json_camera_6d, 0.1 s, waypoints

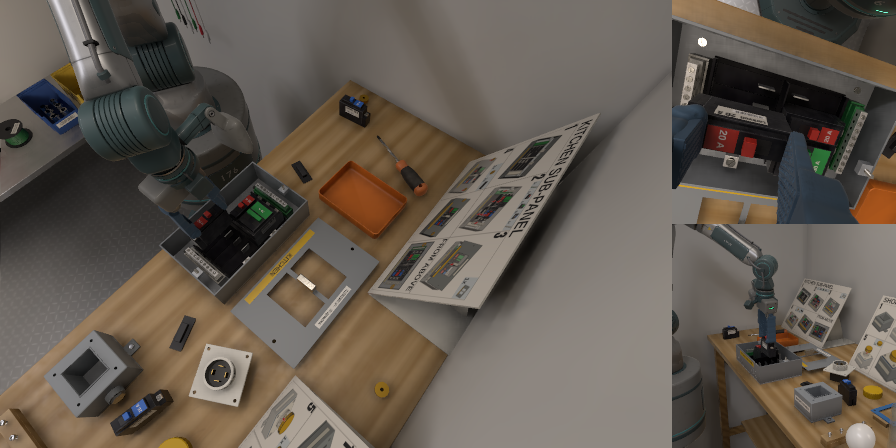R -224 -37 664, 12 34 93, 61 -77 20, 55. Base. Camera 713, -1 -45 -89
{"arm": {"position": [-0.224, -0.037, 0.664], "rotation": [-0.783, -0.547, 0.296, 0.611, -0.766, 0.201], "gripper": 0.055}, "base": [0.000, 0.000, 0.000]}

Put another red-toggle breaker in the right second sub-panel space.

{"arm": {"position": [-0.224, -0.027, 0.685], "rotation": [-0.781, -0.551, 0.294, 0.614, -0.763, 0.201], "gripper": 0.044}, "base": [0.001, 0.000, 0.000]}
